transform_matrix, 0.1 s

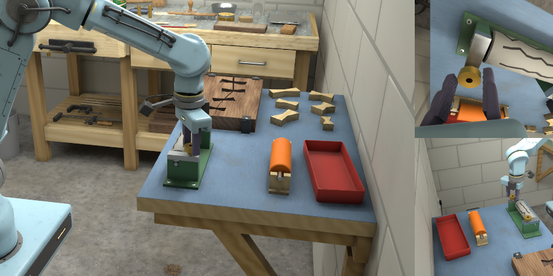R 503 138 93, 0 1 -100, -55 84 1, 38. Camera 683 -867 571, -12 90 -42, 99 15 3
matrix: -0.838 -0.546 -0.002 0.503 -0.546 0.838 0.009 0.138 -0.004 0.009 -1.000 0.093; gripper: 0.038

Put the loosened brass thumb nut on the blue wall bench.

matrix: -0.991 -0.132 -0.005 0.510 -0.132 0.991 0.005 0.141 0.004 0.006 -1.000 0.093
